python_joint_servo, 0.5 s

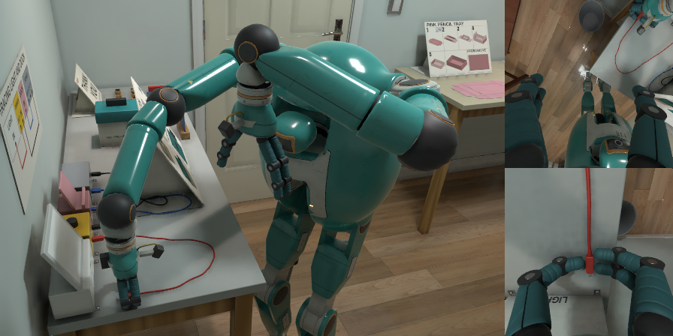R joints 91 21 -102 41 110 -67 -26, 592 -94 2, -1 1 -100, 49 87 0, 13, tips 0 -15 130, 12 15 130, -12 15 130. L joints 99 49 -53 98 -77 110 -16, 427 104 334, 0 0 -100, 0 -100 0, 126, tips 0 75 145, 12 -74 147, -12 -74 147. Torso joints 482. Base. Camera 963 552 757, -66 -55 -51, -66 75 4
right.servo_j([1.594, 0.373, -1.777, 0.714, 1.917, -1.162, -0.461])
right.gripper.move(0.013)
right.move_thumb(0.000, -0.015, 0.130)
right.move_index(0.012, 0.015, 0.130)
right.move_middle(-0.012, 0.015, 0.130)
left.servo_j([1.729, 0.861, -0.930, 1.712, -1.346, 1.926, -0.282])
left.gripper.move(0.126)
left.move_thumb(0.000, 0.075, 0.145)
left.move_index(0.012, -0.074, 0.147)
left.move_middle(-0.012, -0.074, 0.147)
torso.move(0.482)
base.move(0.000, 0.000, 0.000)

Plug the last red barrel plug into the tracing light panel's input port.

right.servo_j([1.589, 0.370, -1.777, 0.711, 1.914, -1.158, -0.461])
right.gripper.move(0.005)
right.move_thumb(0.000, -0.012, 0.129)
right.move_index(0.012, 0.010, 0.130)
right.move_middle(-0.012, 0.010, 0.130)
